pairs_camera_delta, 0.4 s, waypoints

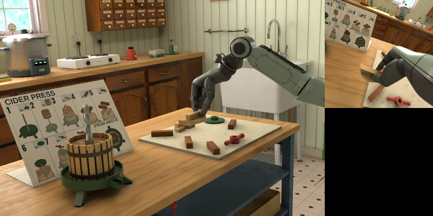R 131 8 1336, -18 98 3, -62 -14 77, 5, tips 20 39 148, 22 70 150, 8 54 75, -14 51 67. Base. Camera 482, -5 -97 -23

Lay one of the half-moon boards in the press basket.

position x=-107 y=+0 z=-103 rotation rx=-0.3 ry=-3.3 rz=-0.5 grip=-5 thumb thumb_x=+2 thumb_y=+11 thumb_z=-3 index index_x=+1 index_y=-11 index_z=-3 middle middle_x=+0 middle_y=+0 middle_z=+0 ring ring_x=+0 ring_y=+0 ring_z=+0 | base forward=+0 left=+0 turn_left=+0.0
